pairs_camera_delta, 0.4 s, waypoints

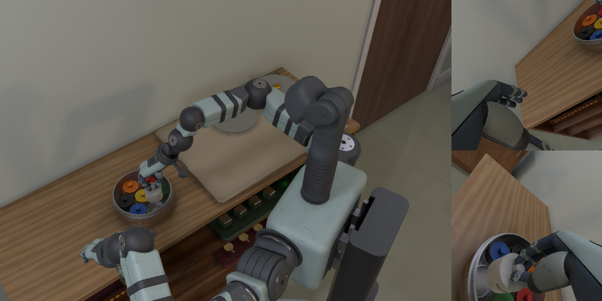R -221 108 1501, 0 68 73, -99 10 -10, 7, tips 12 29 104, 19 48 105, 5 49 105, -8 37 47. L -286 275 1202, 0 68 73, 82 42 -40, 81, tips 13 10 103, 18 -89 104, 3 -89 105, -11 -90 102. Base. Camera 1310, 0 -68 -73

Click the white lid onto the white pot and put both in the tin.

R: position x=+2 y=+16 z=+14 grip=-7 thumb thumb_x=+0 thumb_y=+11 thumb_z=-3 index index_x=-1 index_y=-6 index_z=-2 middle middle_x=+0 middle_y=-6 middle_z=-3 ring ring_x=+0 ring_y=+0 ring_z=+0 | L: position x=+0 y=+0 z=+0
